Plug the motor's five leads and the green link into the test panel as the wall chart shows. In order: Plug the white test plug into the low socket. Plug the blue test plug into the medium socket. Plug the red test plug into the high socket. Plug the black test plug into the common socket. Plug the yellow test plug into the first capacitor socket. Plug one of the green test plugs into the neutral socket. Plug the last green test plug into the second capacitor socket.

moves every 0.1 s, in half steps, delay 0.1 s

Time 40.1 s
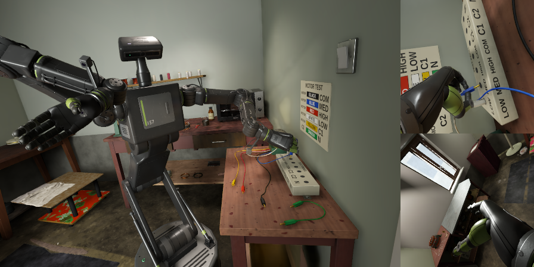C516 R422512346525513404406527479096t515488623i521606624m504606625r487607622l472604602e369470390 L596596460572559536455500589001t518466606i518443608m507456567r490458560l479460554e555535534

L497504501
Lt500499500i501503498m500500501l500500501
hold
hold
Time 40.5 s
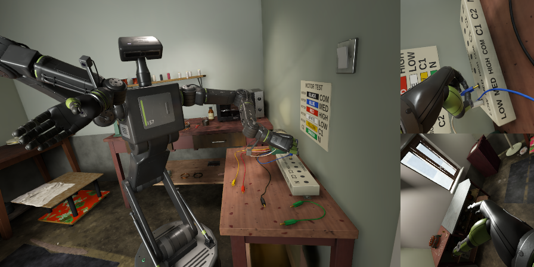C516 R422512346525513404406527479096t515488623i521606624m504606625r487607622l472604602e369470390 L596597460572559536455500589001t517466606i518443608m507456567r490458560l479460554e555536534

L499496502
L499492502
L502492501
L504494501
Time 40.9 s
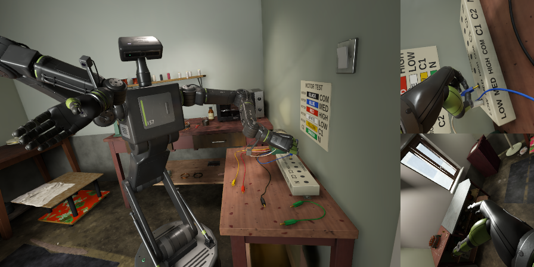C516 R423512346525513404406527479096t515488623i521606624m504606625r487607622l472604602e369470390 L596597460572559536455500589001t517466606i519443608m507456568r490458560l478460555e555536534

L503498502
L502502501
L499504502
L497506501
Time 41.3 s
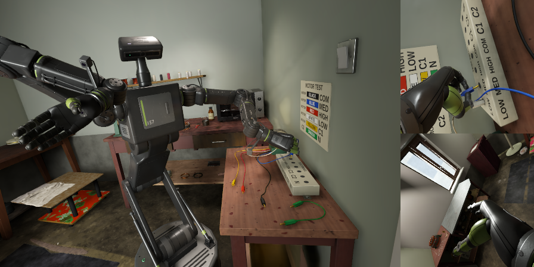C516 R422512346525513404406527479096t515488623i521606624m504606625r487607622l472604602e369470390 L597597460572559536455500589001t517466606i519444608m507456568r490458560l478460555e555536534

hold
hold
hold
L494496498
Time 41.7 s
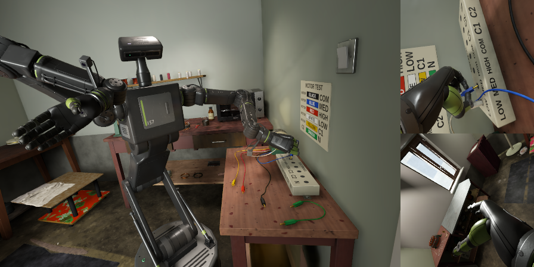C516 R422512346525513404406527479096t515488623i521606624m504606625r487607622l472604602e369470390 L597598460572559536455500589001t517466606i519444608m507456568r490458560l478460555e555536534

L491496496
L487496494
L486496496
L488498497
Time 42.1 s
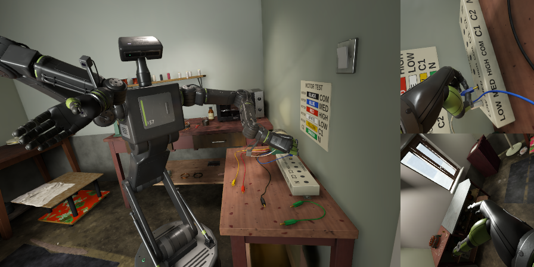C516 R422512346525513404406527479096t515488623i521606624m504606625r487607622l472604602e369470390 L595598460572559536455500589002t517466607i519443608m507456568r490458560l478460555e555536533

L488498497
hold
hold
hold
